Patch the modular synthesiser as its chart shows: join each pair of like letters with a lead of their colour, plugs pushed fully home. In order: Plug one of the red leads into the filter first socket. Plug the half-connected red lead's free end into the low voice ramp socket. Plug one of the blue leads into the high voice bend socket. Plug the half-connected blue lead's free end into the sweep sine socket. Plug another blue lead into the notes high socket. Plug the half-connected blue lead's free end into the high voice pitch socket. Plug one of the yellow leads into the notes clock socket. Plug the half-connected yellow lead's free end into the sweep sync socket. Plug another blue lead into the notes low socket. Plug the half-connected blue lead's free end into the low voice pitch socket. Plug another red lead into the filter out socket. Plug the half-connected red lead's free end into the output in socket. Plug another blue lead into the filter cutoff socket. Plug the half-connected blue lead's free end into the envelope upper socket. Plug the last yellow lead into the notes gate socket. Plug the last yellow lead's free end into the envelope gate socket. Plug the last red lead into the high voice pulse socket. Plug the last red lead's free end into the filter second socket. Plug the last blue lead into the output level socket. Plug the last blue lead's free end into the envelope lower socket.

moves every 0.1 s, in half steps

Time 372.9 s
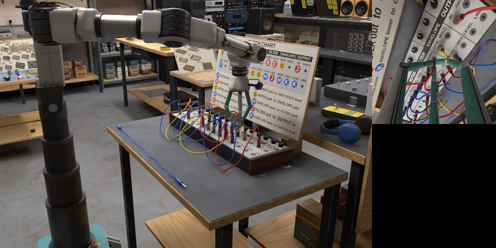C520 R549623595500600500411500454007t500492700i511505699m491505699e489523534

R492422497t500496500i504503500m496502500
R486400493t500489500i507505500m492504500
R468390479497498499500i505503500m495503500
R448390463494496500500i502501500m497502500
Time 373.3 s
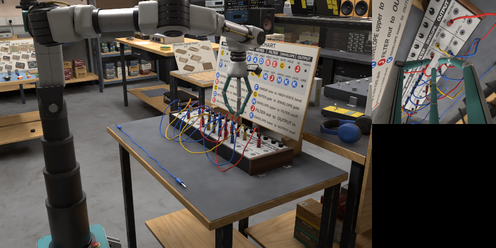C520 R546608593501600500411501454024t500482700i517510699m484508699e488515529

R424408446487492499500m499501500
R408430433480486497500i499500500
R396454425473482496500
R391468421470482495500
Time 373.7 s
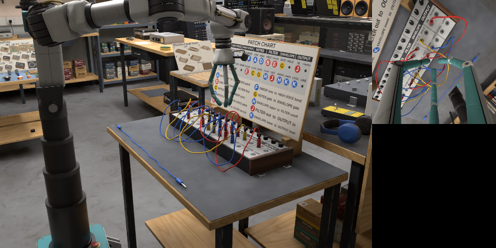C520 R532597581504599489415497447025t500481700i516509699m484509699e484504516

R387482418470482495500e472462442
R388490416468482496500e472464447
R388498416468480496500
R390504415468480496500
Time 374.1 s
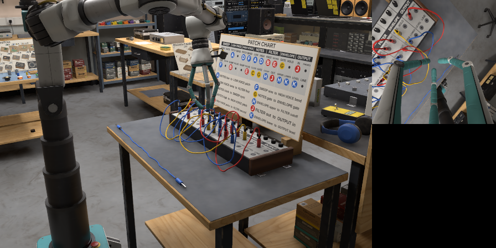C520 R514595565510596473421491439025t500481700i516509699m484509699e479498507

R392512414468480496500
R395520411468482496500e483512457
R401532409468482496500e486526460
R408544410470480495500e490534470
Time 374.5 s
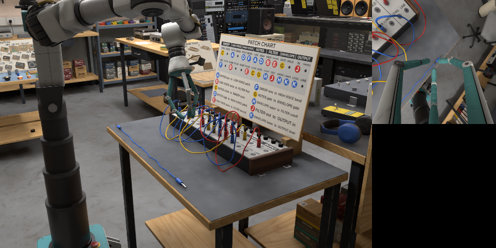C520 R498599549517589458428482433025t500481700i516509699m484509699e476498500

R422566413469480493500
R438586421469480493500
R457606437469482493500e527570530
R475620454470482495500e535586544
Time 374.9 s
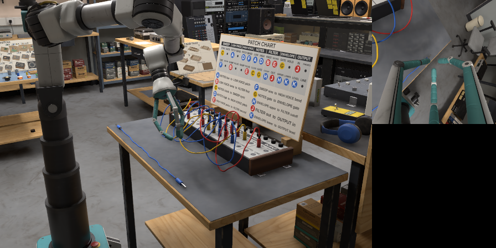C520 R489613535526580445435472429025t500481700i516509699m484509699e478506500

R485628469476484495500
R493626481483488496500
R494610490e515582531
R496586495e502574510
